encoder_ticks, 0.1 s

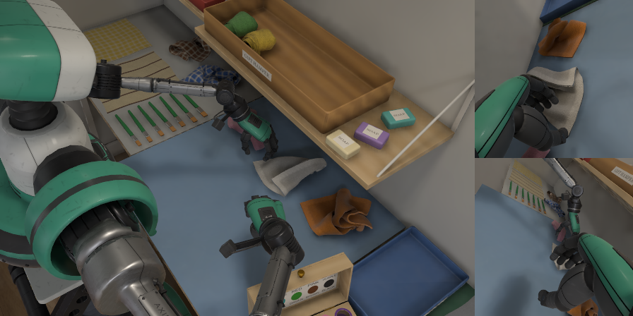R joints 22 93 -46 128 126 -29 -65, 339 -202 205, 10 24 -97, 38 89 26, 52, tips 15 13 124, 21 80 125, 4 81 125, -13 81 121, -28 83 109. L joints 49 29 -60 74 68 -50 -25, 550 71 78, 0 0 -100, -57 82 0, 42, tips 15 -20 124, 21 -76 125, 4 -77 125, -12 -77 122, -28 -78 109. Torso joints 349. Base. Camera -26 -653 1092, 38 55 -75, 83 -56 1
2304,3105,1524,3500,3484,1712,1314,52,15,13,124,21,80,125,4,81,125,-13,81,121,-28,83,109,2604,2374,1368,2884,2816,1478,1768,42,15,-20,124,21,-76,125,4,-77,125,-12,-77,122,-28,-78,109,349,0,0,2048

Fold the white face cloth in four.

2303,3104,1524,3500,3485,1712,1313,52,14,13,124,21,80,125,4,81,125,-13,82,121,-28,83,109,2619,2314,1370,2770,2837,1501,1700,41,15,-19,124,21,-75,125,4,-75,125,-12,-77,122,-28,-78,109,349,0,0,2048
